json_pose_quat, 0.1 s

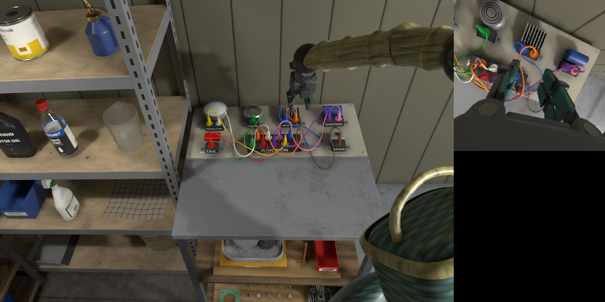R 878 -73 1001, 27 -2 -96, -12 -99 -1, 46. Base. Camera -71 274 1845, 68 -5 -73, -17 -98 -9
{"arm": {"position": [0.878, -0.073, 1.001], "rotation": [0.003, 0.988, -0.062, 0.139], "gripper": 0.046}, "base": [0.000, 0.000, 0.000]}

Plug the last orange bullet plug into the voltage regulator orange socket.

{"arm": {"position": [0.854, -0.058, 1.031], "rotation": [0.004, 0.990, -0.097, 0.104], "gripper": 0.060}}
